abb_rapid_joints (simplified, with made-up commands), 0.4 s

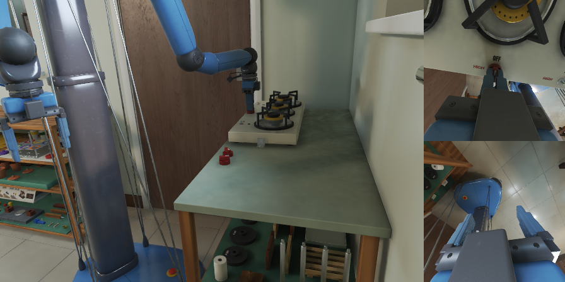R joints 2 -36 141 0 -105 -2, 215 -220 174, 0 0 -100, 0 -100 0, 94. L joints 89 14 79 0 -92 -61, 84 658 79, 0 0 -100, 47 -88 0, 10. Torso joints 784. Base. Camera 957 -358 384, -71 63 -32, 68 73 -7
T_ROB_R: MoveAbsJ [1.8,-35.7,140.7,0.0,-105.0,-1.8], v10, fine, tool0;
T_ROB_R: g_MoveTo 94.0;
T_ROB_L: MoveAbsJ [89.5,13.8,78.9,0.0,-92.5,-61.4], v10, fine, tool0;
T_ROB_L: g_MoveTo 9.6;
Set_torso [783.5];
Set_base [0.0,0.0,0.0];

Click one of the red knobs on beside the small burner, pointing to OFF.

T_ROB_R: MoveAbsJ [2.1,-35.6,140.6,0.0,-105.0,-2.0], v10, fine, tool0;
T_ROB_L: MoveAbsJ [89.5,13.9,79.2,0.0,-93.1,-61.3], v10, fine, tool0;
T_ROB_L: g_MoveTo 0.0;
Set_base [0.0,0.2,0.0];
